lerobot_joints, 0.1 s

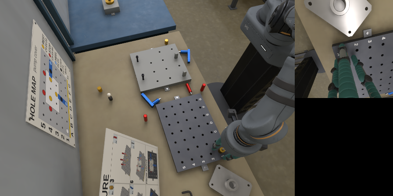R joints -52 6 49 93 -11 44 -86, 441 418 902, -1 0 -100, 87 49 -1, 42. Torso joints 823. Base. Camera 731 486 1606, -9 -47 -88, -96 26 -4
{"j1.pos": -52.2, "j2.pos": 6.5, "j3.pos": 49.4, "j4.pos": 93.0, "j5.pos": -11.1, "j6.pos": 44.3, "j7.pos": -85.6, "grip.pos": 33, "t1.pos": 822.7, "forward.pos": 0.0, "left.pos": 0.0, "turn_left.pos": 0.0}

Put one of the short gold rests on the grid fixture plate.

{"j1.pos": -52.2, "j2.pos": 6.5, "j3.pos": 49.4, "j4.pos": 92.9, "j5.pos": -11.1, "j6.pos": 44.3, "j7.pos": -85.6, "grip.pos": 2, "t1.pos": 822.7, "forward.pos": 0.0, "left.pos": 0.0, "turn_left.pos": 0.0}
